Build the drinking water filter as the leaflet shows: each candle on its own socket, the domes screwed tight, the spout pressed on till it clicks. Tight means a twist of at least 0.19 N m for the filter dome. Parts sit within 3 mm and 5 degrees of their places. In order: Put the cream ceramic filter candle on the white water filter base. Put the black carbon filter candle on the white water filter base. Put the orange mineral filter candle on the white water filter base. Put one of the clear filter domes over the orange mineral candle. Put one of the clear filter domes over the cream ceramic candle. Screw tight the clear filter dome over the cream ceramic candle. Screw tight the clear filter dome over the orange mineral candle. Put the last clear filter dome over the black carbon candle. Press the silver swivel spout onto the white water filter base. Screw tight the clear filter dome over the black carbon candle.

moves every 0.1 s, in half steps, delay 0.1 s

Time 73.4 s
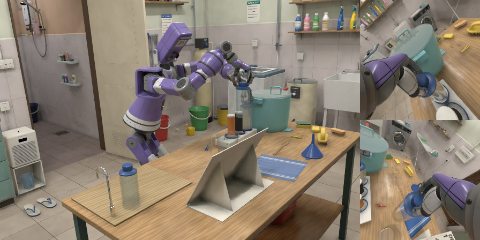C516 R581578688500600500600500507037t515521624i524572625m506573625r490542556e503577665 L602626774500600500419500441038t515481624i524429625m506428625r490459563e558566828

L499500502499606502500t500486497m500507498r500500497
L499500502500604500500t500485497i499509498m500508498r500499497
L499502502500606500500t499484497e470514582
L499502502499602502500t499483496i499510497m500509497r500499498
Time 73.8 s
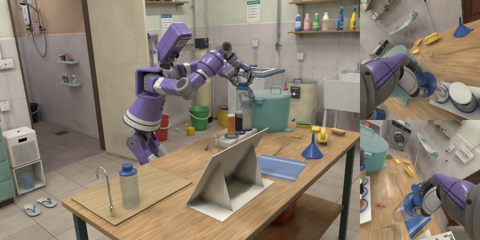C516 R581578688500600500600500507037t515521624i524572625m506573625r490542556e503577665 L602626774500600501401500515037t516481624i524429626m506429625r490459559e553566847

L499500502499594502500e478504546
L499500502497588501500t499483497i499510498r500499498
L501500503497584501500
L501500503499582502500
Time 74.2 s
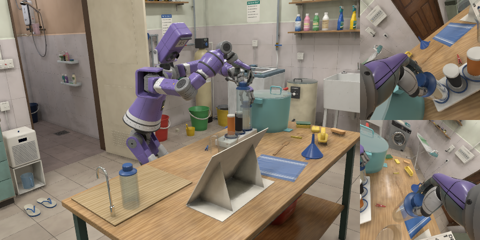C516 R581578688500600500600500507037t515521624i524572625m506573625r490542556e503578665 L602626774500600500433500574037t515480624i524429625m506428625r490458557e549568857

L501500503499584502500e514550483
L501502503499592502500e522566464
L501502503499586502500
L501500503499570502500
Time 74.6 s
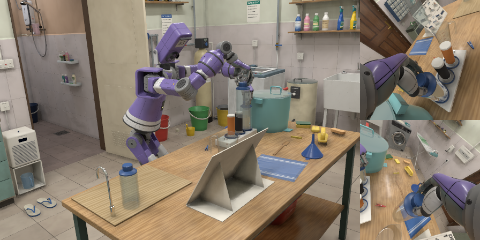C516 R581578688500600500600500507037t515521624i524572625m506573625r490542556e503578665 L602626774500600500489500599036t515480624i524429626m506428625r490457556e551577854

L501500503500548500500t500492499i499505499m500505499
L501498503500522500500t500501500i500501500m500501500
Li500499500m500499500
L501496503t499502500i500499500m500499500
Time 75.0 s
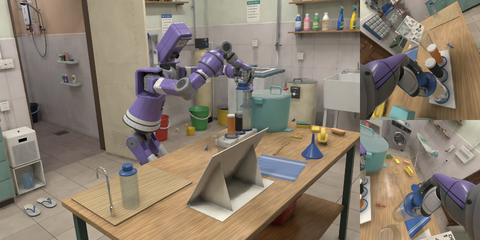C516 R581578688500600500600500507037t515521624i524572625m506573625r490542556e504578665 L602626774501600500518500598039t516481625i525427626m506427626r490457556e554581846

L499496502501488503500t499502500i500499500m500498500
L500498500501468503500t500503500i500498500
L499500502502444501500t500507500i499491499m500492499r500501504
L499500502500422500500r500501505e476478552
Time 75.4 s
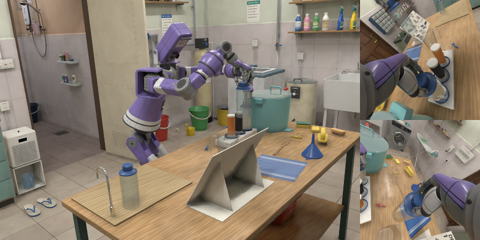C516 R581578688500600500600500507037t515521624i524572625m506573625r490542556e504578665 L602626774500600500508500600043t515483625i525425626m506425626r490457556e554580848

L500500500498412499500i499495500r500501505
L498498499498412499500r500501505
L498502499500410500500r500501505
L500500500500412500500
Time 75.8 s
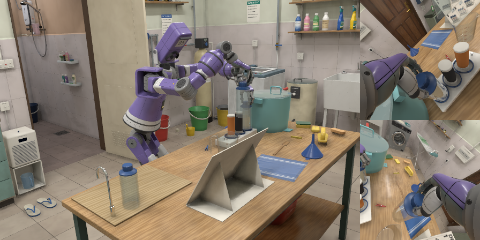C516 R581578688500600500600500507037t515521624i524572625m506573625r490542556e503577665 L602626775500600501443500582056t515489625i524418626m506417625r490459563e549575857

L501498498500410500500
L501498498498404499500
L500500500500400500500
L500500500500394500500
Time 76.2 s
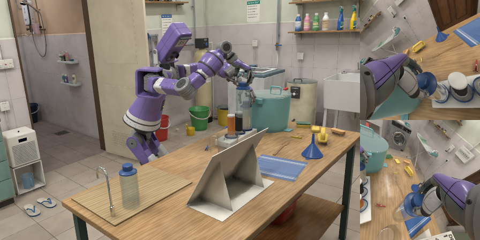C516 R581578688500600500600500507037t515521624i524572625m506573625r490542556e503577665 L602626775500600500404500528057t515489625i524418626m506417625r490459566e551573854

L501500498501394498500e531490412
L501500498503392499500
L500500500502392501500
L497502501502402501500t500499500e515490408
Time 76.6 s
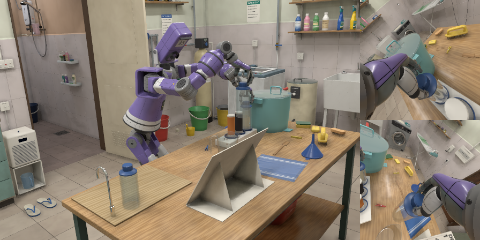C516 R581578688500600500600500507037t515521624i524572625m506573625r490542556e503578665 L602625774501600499407500463057t515489625i524418626m506417625r490459566e557572838

L497502501503424502500t500494500i500503500m500503500r500500499e506472424
L498498499502452501500t500498500i500502500m500502501r500501500e501470450
L497502501t500495500i500505500m500505501
L499502502t500496500i500505500m500505500r500500501e499488494
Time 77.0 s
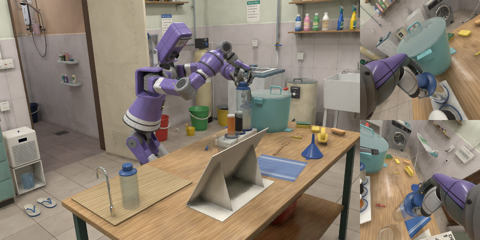C516 R581578688500600500600500507037t515521624i524572625m506573625r490542556e503577665 L602626774500600500442500419051t515486625i524420626m506419625r490460565e558568823

L499504502502500501500i500505500m500506500e499486494
Lt500496500i500506500m500506500e499488494
Lt500501500i500506500m500505500
Li500506500m500501500
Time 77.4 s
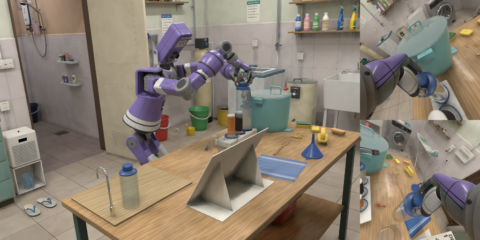C516 R581578688500600500600500507037t515521624i524572625m506573625r490542556e504578665 L602626774500600500443500418041t515482625i524427626m506426626r490460566e558566822

Lt500497499i500502499m500502499
L500500500t500489498i499505498m500505498r500500498
L500500500500512500500t500488498r500500497
L500500500500532500500t501488499i499506499m500506499r500500497
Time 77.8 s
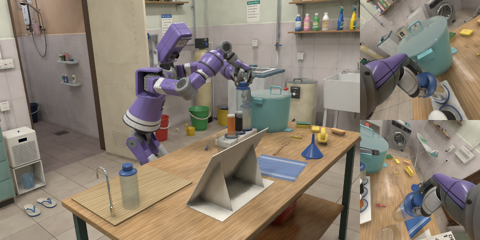C516 R581578688500600500600500507037t515521624i524572625m506573625r490542556e504578665 L602626775500600500443500418038t515482624i524428625m506428625r490460565e558566822

L500500500500558500500t501488498i500507499r500500497
L500500500500584500500m500506499r500500497e488486574
L500500500499600502500t500487498i499508499m500506498r500500497
L500500500499604502500t500485497i499508498m500507498r500500497
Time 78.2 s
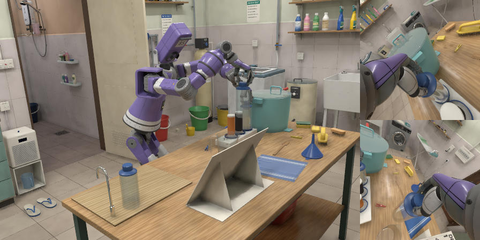C516 R581578688500600500600500507037t515521624i524572625m506573625r490542556e504578665 L602626775500600501411500455038t516481624i524429625m506429625r490460561e557564832

L500500500497604501500t500483497i499509498r500499497e472508593
L499500502497606501500r500499497
L497500501500600500500e472512568
L499500502500592500500r500499498e479504544
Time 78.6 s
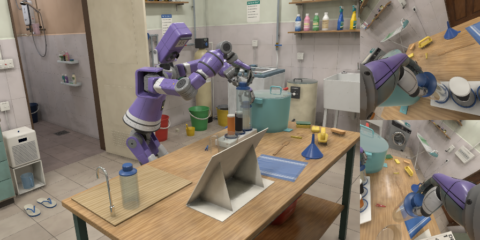C516 R581578688500600500600500507037t515521624i524572625m506573625r490542556e503578665 L602626774500600500404500529037t516480624i524428625m506429625r490459558e552565850

L499500502499588502500
L499500502497582501500
L499502502497580501500
L500500500499580502500
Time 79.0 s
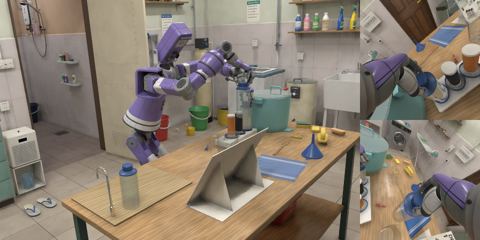C516 R581578688500600500600500507037t515521624i524572625m506573625r490542556e503578665 L602626774501600500440500580037t515480624i524428625m506428625r490458556e549568857

L500500500501588503500t500485497i499511498m500509497r500499500e520562470
L501502503501588503500
L499502502499578502500
L499500502500556500500t500489498i499507498m500506498
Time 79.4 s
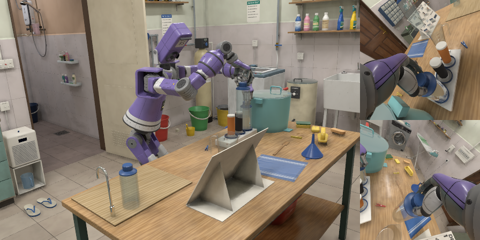C516 R581578688500600500600500507037t515521624i524572625m506573625r490542556e503578665 L602626774500600500498500600037t515480624i525428626m506428625r490457556e552578852

L499500502500532500500t500497500i499502500m500502500
L501498503t500501500i500499500m500499500
L501496503t500501500i500499500m500499500
L499496502502496501500t500502500i500499500m500499500
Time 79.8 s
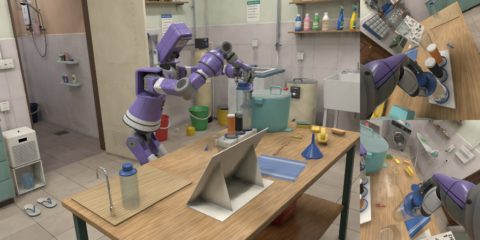C516 R581578688500600500600500507037t515521624i524572625m506573625r490542556e504578665 L602626774501600500518500598039t515481625i524427626m506427626r490457556e554580846

L500496500500476500500t500503500i500499500m500499500
L500498500500454500500t500506500i500494500m500494500r500501502
L499500502500430500500t500507500i499491500m500492500r500501505
L499500502500416500500t500505500i499494500r500501505
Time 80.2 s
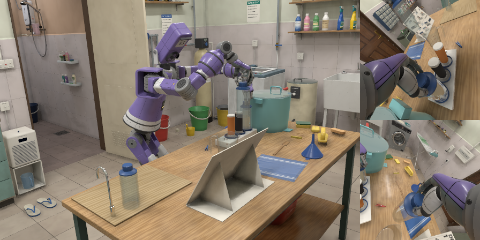C516 R581578688500600500600500507037t515521624i524572625m506573625r490542556e504578665 L602626775500600501495499600048t515485625i525422626m506422626r490457557e553579850

L498500499498412499500r500501506e479466537
L498500499497416501500r500501505
L498498499497414501500r500501504e495482507
L498502499500412500500r500501502
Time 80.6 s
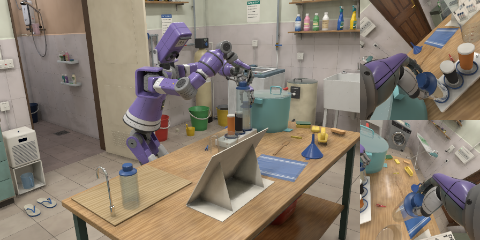C516 R581578688500600500600500507037t515521624i524572625m506573625r490542556e503577665 L602626775500600500436500577056t515489625i524418626m506417626r490459564e549573858

L501498498500408500500
L501498498500402500500
L501500498500394500500
L501500498501392498500e531490420
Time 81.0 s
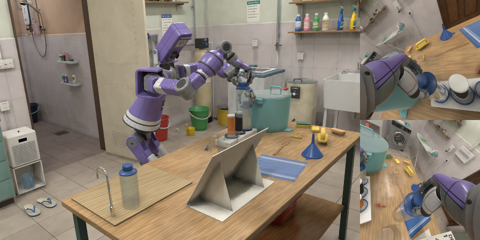C516 R581578688500600500600500507037t515521624i524572625m506573625r490542556e503577665 L602626775499600499402499519057t515489625i524418626m506417626r490460566e551572853

L500500500503394499500
L500498500502392501500
L498500499502398501500t500497500i500502500m500503500e519500406
L498500499502414501500i500501500m500502500e511486418
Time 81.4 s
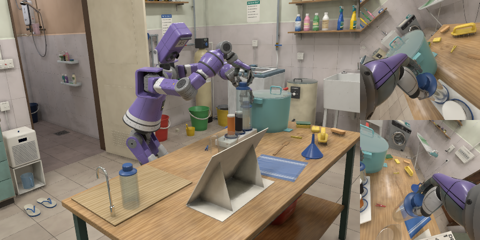C516 R581578688500600500600500507037t515521624i524572625m506573625r490542556e504578665 L602626774500600499417499444056t515489625i524418626m506417626r490460566e557571836

L497500501503438502500t500492500i500503500m500504499r500500498e503478439
L497500501502466501500t500496500i500504500m500505500r500500501e501480464
L498504499t500496500i500505500m500505500r500500501
Lt500496500i500505500m500505500e498488496
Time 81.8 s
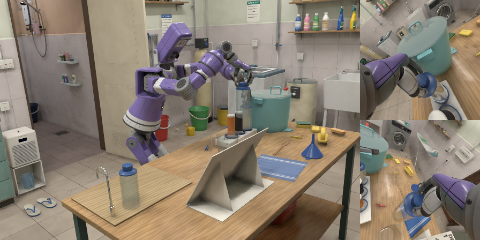C516 R581578688500600500600500507037t515521624i524572625m506573625r490542556e503578665 L602626774500600500443500418046t515483625i524422626m506423625r490460565e558568823

L500502500i500506500m500506500
Lt500501500i500506500m500506500
Li500506500m500501500
Lt500497499i500502499m500502499
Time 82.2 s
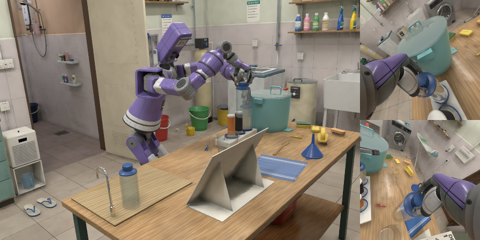C516 R581578688500600500600500507037t515521624i524572625m506573625r490542556e503577665 L602626774500600500443500418040t515483625i524428626m506427626r490460566e558567822

Lt500488498i499504499m500504498r500500498
L500502500500504500500t501482497i499507498m500508498r500500497
L500500500500522500500t501479496i499510498m500510497e497490518
L499500502500544500500r500500497
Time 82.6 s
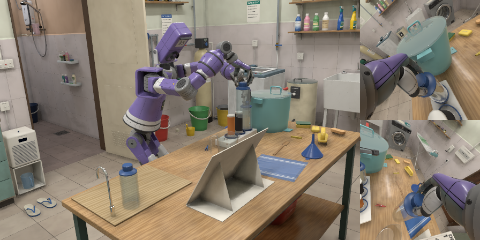C516 R581578688500600500600500507037t515521624i524572625m506573625r490542556e503577665 L602627774500600500441500419037t516481624i524428625m506428625r490460564e558567822

L499500502500572500500t501479495i499511498m500510497r500500497
L501500503500592500500e486490580
L499500502500604500500t501477494i498512497m499511496r500500497
L499500502500604500500e474502594
